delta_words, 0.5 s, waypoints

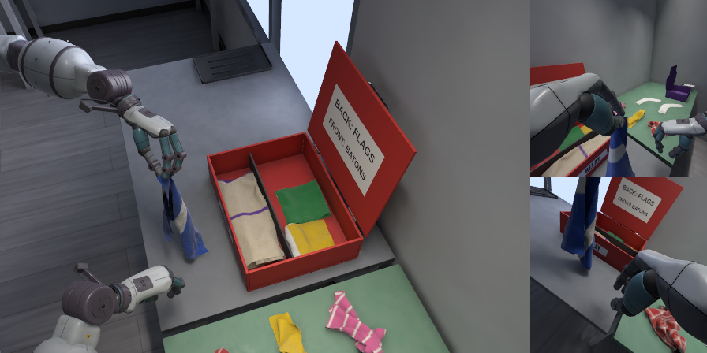R -269 1112 509, 3 98 18, 86 -11 49, 20, tips 22 38 153, 30 78 154, 6 78 154. L -252 874 716, 16 77 -61, -92 34 20, 0, tips 22 -51 151, 30 -69 154, 6 -71 152. Base. Camera 1254, 0 78 63, 100 0 0

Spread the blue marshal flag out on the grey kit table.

R down 1 close 1t500500500i500500500m500500500 L up 1 tipaway 0t502492497i499506497m500501500 B500500500
